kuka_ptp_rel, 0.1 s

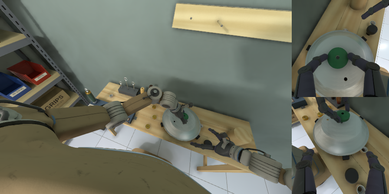R joints -2 51 -24 115 -41 -20 133, 342 -220 105, 44 55 -71, 78 -62 0, 126, tips 0 -75 146, 0 74 147. L joints 37 -10 -39 61 -49 -47 115, 429 -109 111, 22 -56 -80, -92 -38 1, 48, tips 0 26 146, 0 -39 147. Torso joints 580. Base. Head 21 53. Camera 86 24 681, 56 22 -80, 35 -94 0

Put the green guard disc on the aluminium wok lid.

L: PTP_REL {A1 -0.06, A2 -0.01, A3 -0.39, A4 -0.73, A5 0.83, A6 0.63, A7 -0.66}
L: GRIP(33.2)
